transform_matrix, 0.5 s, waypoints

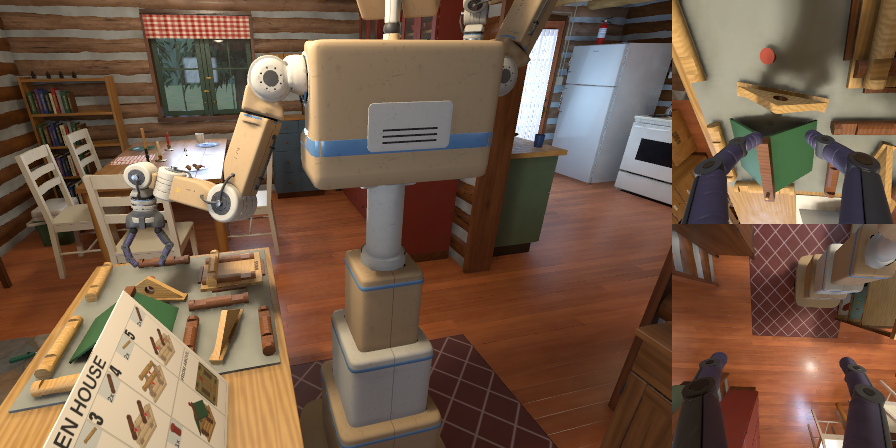R 284 -377 539, 0 0 -100, 0 100 0, 126, tips 0 -74 146, 0 74 147. L 109 636 145, -13 10 -99, -1 -99 -10, 48, tips 0 33 146, 0 -32 146. Base. Camera -867 344 635, 89 -21 -40, -24 -97 -1
right matrix: -1.000 0.000 -0.001 0.284 0.000 1.000 0.002 -0.377 0.001 0.002 -1.000 0.539; gripper: 0.126; thumb: 0.000 -0.074 0.146; index: 0.000 0.074 0.147
left matrix: 0.992 -0.014 -0.126 0.109 -0.001 -0.995 0.101 0.636 -0.126 -0.100 -0.987 0.145; gripper: 0.048; thumb: 0.000 0.033 0.146; index: 0.000 -0.032 0.146
base: 0.000 0.000 0.000

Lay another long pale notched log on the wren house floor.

right matrix: -1.000 -0.001 -0.001 0.284 -0.001 1.000 0.002 -0.376 0.001 0.002 -1.000 0.539
left matrix: 0.999 -0.006 -0.047 0.000 -0.001 -0.993 0.115 0.781 -0.048 -0.115 -0.992 0.207; gripper: 0.049; thumb: 0.000 0.033 0.145
